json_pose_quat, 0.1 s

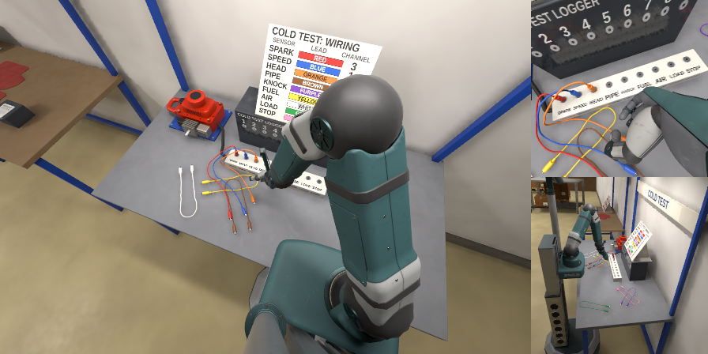R 348 367 121, -10 76 -64, 63 -46 -63, 13, tips 18 28 106, 17 67 108, 7 44 74. Base. Head 21 61. Camera 1 196 840, 45 17 -88, 35 -94 0
{"arm": {"position": [0.348, 0.367, 0.121], "rotation": [0.411, -0.848, -0.322, -0.096], "gripper": 0.013, "thumb": [0.018, 0.028, 0.106], "index": [0.017, 0.067, 0.108], "middle": [0.007, 0.044, 0.074]}, "base": [0.000, 0.000, 0.000], "head": [0.361, 1.072]}

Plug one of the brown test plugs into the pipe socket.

{"arm": {"position": [0.322, 0.364, 0.119], "rotation": [0.367, -0.890, -0.270, -0.005], "gripper": 0.012, "thumb": [0.018, 0.027, 0.106], "middle": [0.007, 0.043, 0.073]}}
